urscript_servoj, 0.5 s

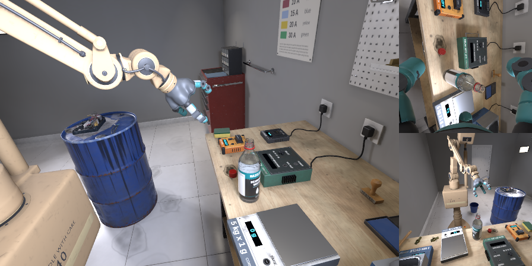R joints -20 18 132 5 47 46, 595 227 350, 61 30 -73, 75 -53 40, 113, tips 0 -66 119, 58 34 120, -58 34 120. Torso joints 295. Camera 562 -408 571, 4 89 -45, 99 -10 -10
servoj([-0.3569, 0.3152, 2.3112, 0.0942, 0.8265, 0.8014])
rq_move(38)
set_thumb([0.000, -0.066, 0.119])
set_index([0.058, 0.034, 0.120])
set_middle([-0.058, 0.034, 0.120])
set_torso([0.295])

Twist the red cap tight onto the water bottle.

servoj([-0.3737, 0.4088, 2.3360, -0.0006, 0.8766, 0.7913])
rq_move(76)
set_thumb([0.000, -0.055, 0.120])
set_index([0.045, 0.026, 0.120])
set_middle([-0.045, 0.026, 0.120])
